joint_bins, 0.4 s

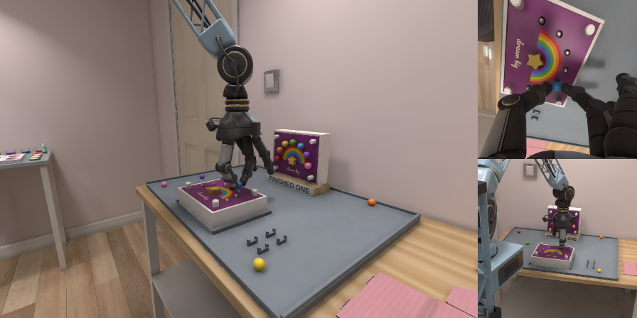R joints -14 52 -22 99 32 34 -55, 747 -25 98, 2 1 -100, 89 46 2, 15, tips 0 -22 176, 30 111 167, 0 17 178, -30 111 167. Torso joints 613. Camera 521 -548 280, 39 90 -22, 92 -40 -1

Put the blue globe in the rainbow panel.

129 130 130 128 129 126 127 1 128 128 128 128 128 128 128 128 128 128 128 128 128
